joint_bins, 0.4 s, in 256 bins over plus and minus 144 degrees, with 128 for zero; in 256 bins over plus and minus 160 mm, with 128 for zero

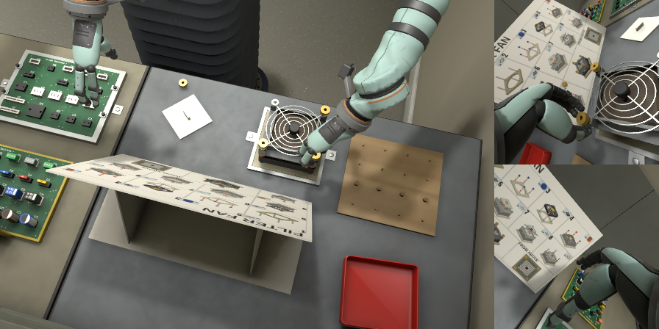R joints 121 25 -119 104 -126 59 -81, 462 15 245, 0 0 -100, 100 0 0, 81, tips 13 -10 103, 18 89 104, 3 90 105. L joints 28 79 -48 90 116 -43 -30, 443 407 100, -1 1 -100, -75 66 1, 23, tips 12 -22 104, 20 -57 106, 5 -57 105. Torso joints 376. Base. Camera 843 374 933, -38 -10 -92, -25 97 0

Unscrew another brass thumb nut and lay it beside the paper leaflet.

128 128 128 128 128 128 128 255 128 128 128 128 128 128 128 128 128 139 115 129 104 149 81 96 72 128 128 128 128 128 128 128 128 128 128 128 128 128
